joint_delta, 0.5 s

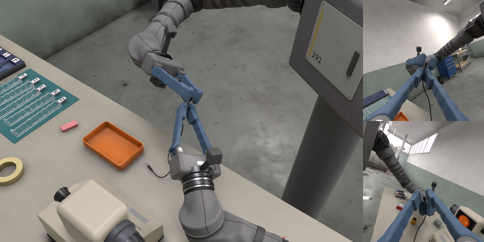R joints 57 54 -68 108 -26 58 -145, 440 -41 266, -17 98 12, 83 7 56, 12. L joints 41 34 -51 97 -44 66 -134, 460 -26 238, -21 -94 26, -89 8 -44, 0. Camera 662 504 781, -24 -66 -71, -94 35 -1

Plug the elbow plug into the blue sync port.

L500500500500500500500499
